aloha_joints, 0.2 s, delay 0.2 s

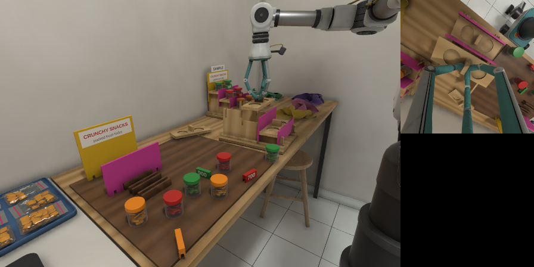R joints 62 73 -58 103 -99 96 114, 453 -385 183, 0 -3 -100, -6 100 -3, 6, tips 0 -16 199, 5 4 197, -6 4 197. Torso joints 412. Base. Camera 73 414 370, 62 -70 -36, -76 -65 -6
[1.073, 1.279, -1.014, 1.800, -1.724, 1.679, 1.985, 0.04, 0.000, -0.016, 0.199, 0.005, 0.004, 0.197, -0.006, 0.004, 0.197, 0.412, 0.000, 0.000, 0.000]

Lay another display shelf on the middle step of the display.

[1.064, 1.261, -1.025, 1.786, -1.742, 1.681, 1.994, 0.00, 0.000, 0.003, 0.192, 0.002, -0.009, 0.194, -0.002, -0.009, 0.193, 0.412, 0.000, 0.000, 0.000]
